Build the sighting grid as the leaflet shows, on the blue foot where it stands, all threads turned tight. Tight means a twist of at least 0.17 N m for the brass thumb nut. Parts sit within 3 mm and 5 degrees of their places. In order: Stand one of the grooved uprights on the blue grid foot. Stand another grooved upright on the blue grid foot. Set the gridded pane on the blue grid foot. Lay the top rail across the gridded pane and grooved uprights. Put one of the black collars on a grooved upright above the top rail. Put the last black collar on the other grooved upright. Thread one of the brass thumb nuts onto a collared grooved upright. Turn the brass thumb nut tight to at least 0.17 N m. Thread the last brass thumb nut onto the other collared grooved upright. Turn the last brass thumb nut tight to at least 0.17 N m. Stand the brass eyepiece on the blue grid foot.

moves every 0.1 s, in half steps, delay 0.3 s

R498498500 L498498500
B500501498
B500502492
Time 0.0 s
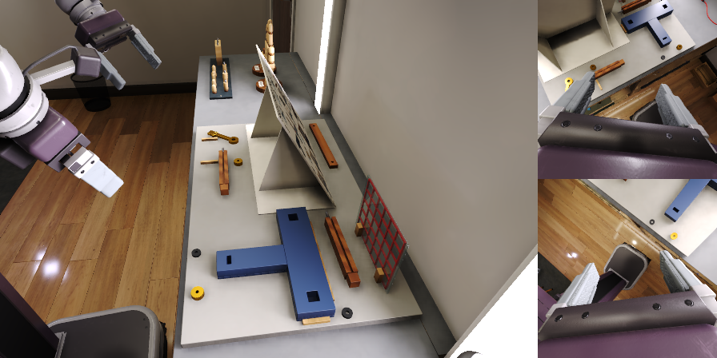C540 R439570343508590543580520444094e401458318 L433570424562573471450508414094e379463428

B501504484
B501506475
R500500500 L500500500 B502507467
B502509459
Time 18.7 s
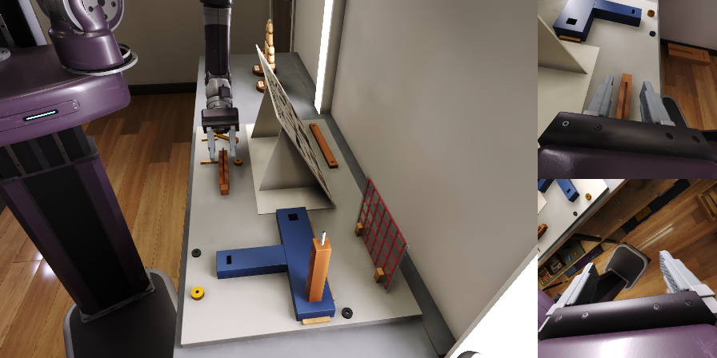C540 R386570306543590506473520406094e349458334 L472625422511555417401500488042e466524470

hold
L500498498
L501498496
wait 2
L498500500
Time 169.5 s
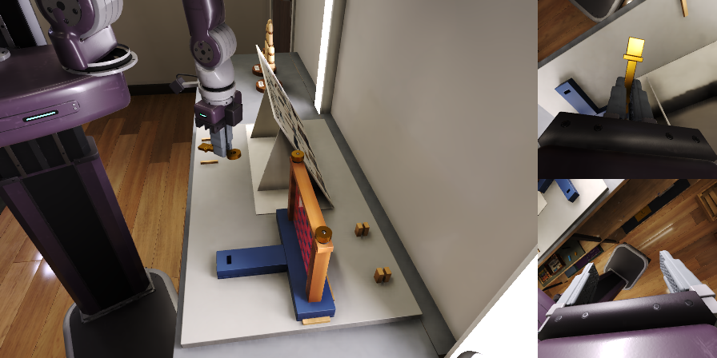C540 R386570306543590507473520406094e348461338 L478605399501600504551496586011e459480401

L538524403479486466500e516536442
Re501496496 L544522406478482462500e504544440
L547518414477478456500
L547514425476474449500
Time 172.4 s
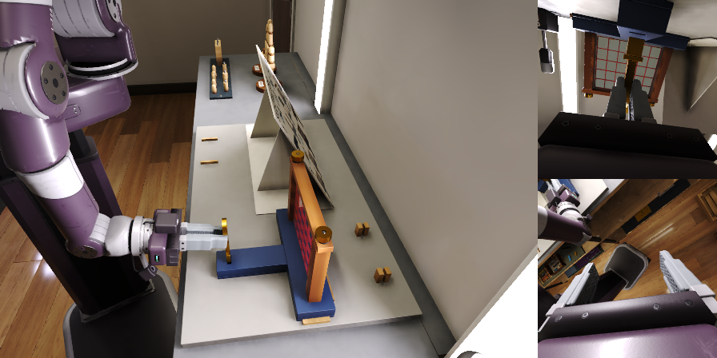C540 R386570306543590507473520406094e348461338 L482620353598517512488500599011e424541348

L500510502
L500510502
L500510502
L500508502
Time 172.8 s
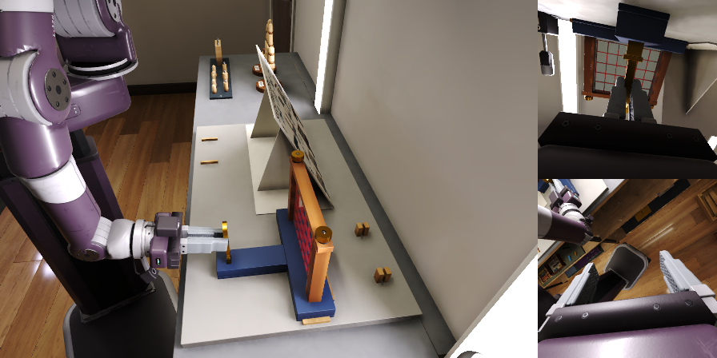C540 R386570306543590507473520406094e348461338 L482622353598517512488500599011e424543348

L500508502
L500510502
L500510502
L500506502
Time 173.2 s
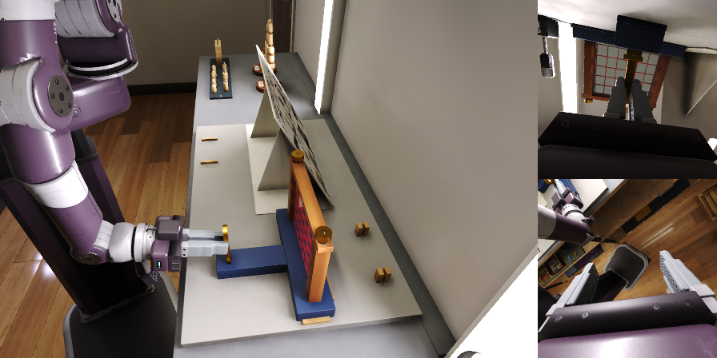C540 R386570306543590507473520406094e348461338 L482624353598517512488500599011e424546348

L500504500
hold
hold
hold
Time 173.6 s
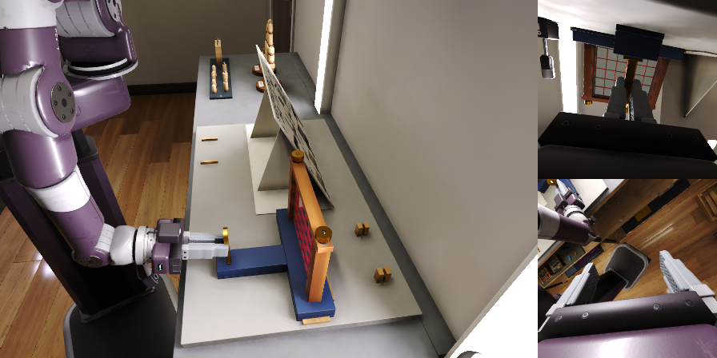C540 R386570306543590507473520406094e348461338 L482626353598516512488500599011e424548349

L502500500500500500500
hold
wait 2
L500498502
hold
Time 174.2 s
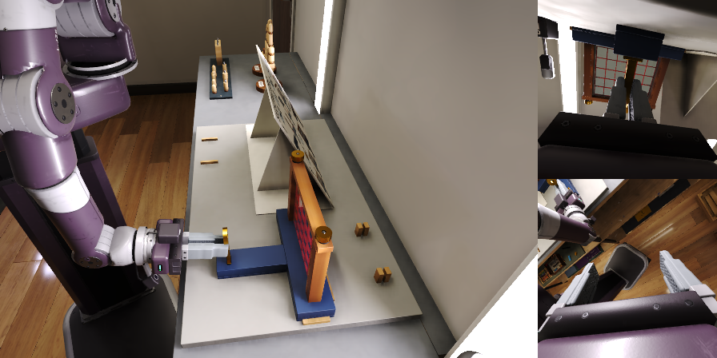C540 R386570306543590507473520406094e348461338 L482626353598516513487500599011e424548349

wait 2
L500498502500500500519
hold
L500500502
hold
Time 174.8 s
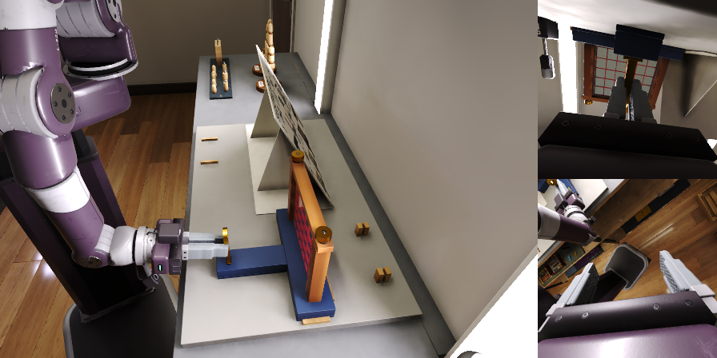C540 R386570306543590507473520406094e348461338 L482626353598516512487500599011e424548349

hold
L496500501
L490500500
L478496498500500502500
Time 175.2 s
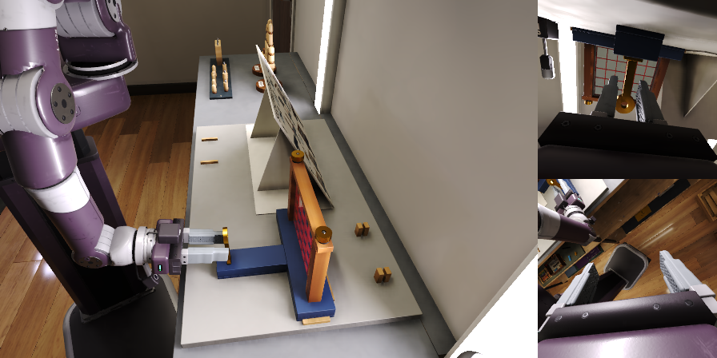C540 R386570306543590507473520406094e348461338 L482626353598516513487500599030e424548349

L468490499500500502508
L466476498
L470460499500500500509
L480444499
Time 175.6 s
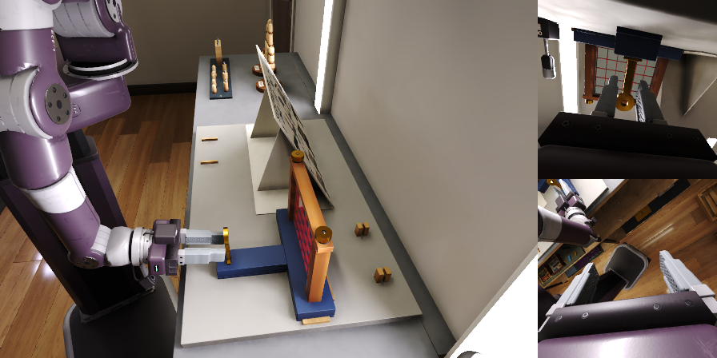C540 R386570306543590507473520406094e348461338 L480626352598516513487500599030e422548348

L490432500500500498504
L498430502
L500436502
L502450502
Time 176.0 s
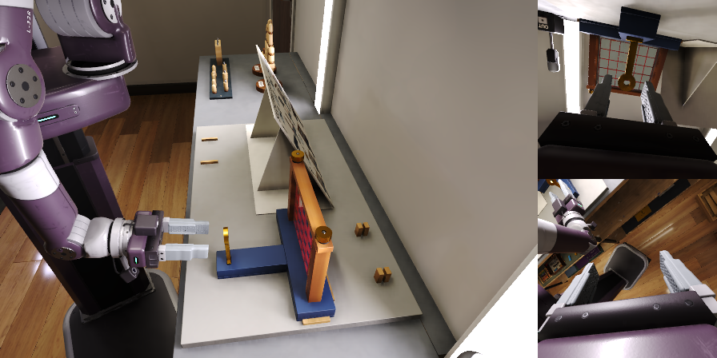C540 R386570306543590507473520406094e348461338 L473620352598517512488500599046e416539348

L502464502
L502478502
hold
L500498502498498500500
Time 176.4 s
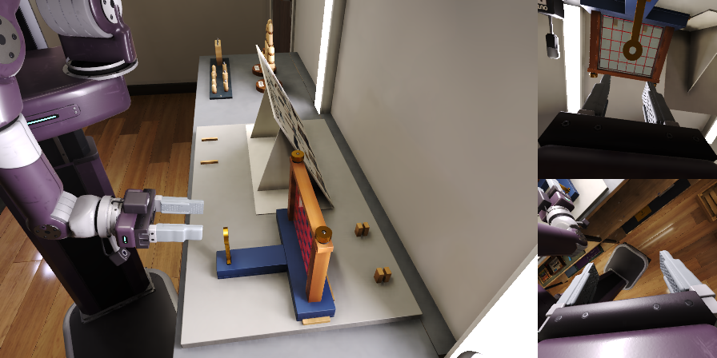C540 R386570306543590507473520406094e348461338 L472606351598517512488500599050e416527349

hold
L500498502500500500500
hold
hold
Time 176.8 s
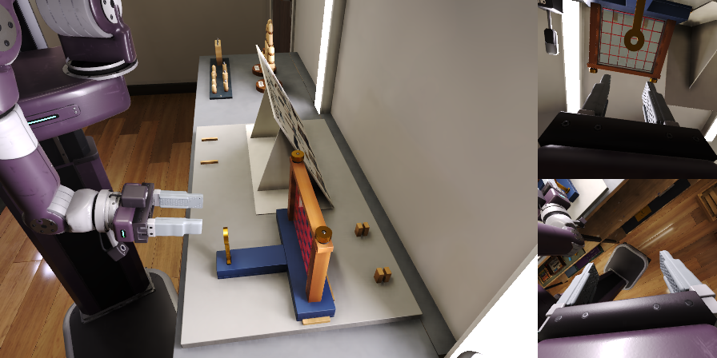C540 R386570306543590507473520406094e348461338 L473603352598517512488500599050e416524349

hold
hold
hold
hold
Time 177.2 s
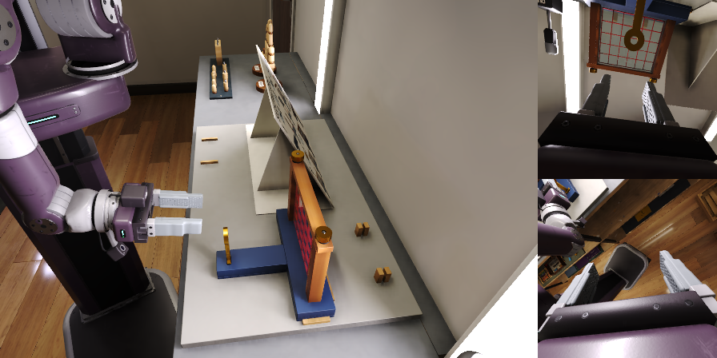C540 R386570306543590507473520406094e348461338 L472602352598517512488500599050e416524349

hold
hold
hold
hold
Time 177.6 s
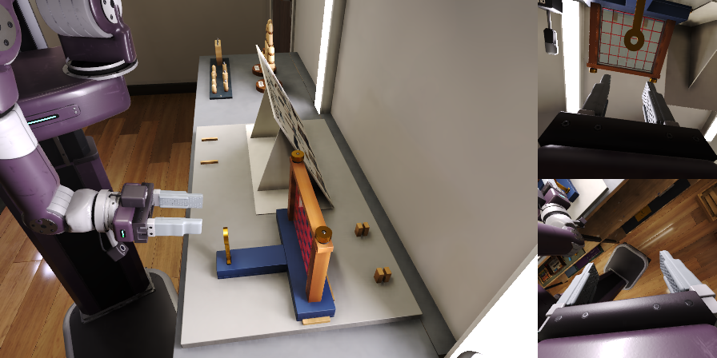C540 R386570306543590507473520406094e348461338 L473602351598517512488500599050e416524349

done
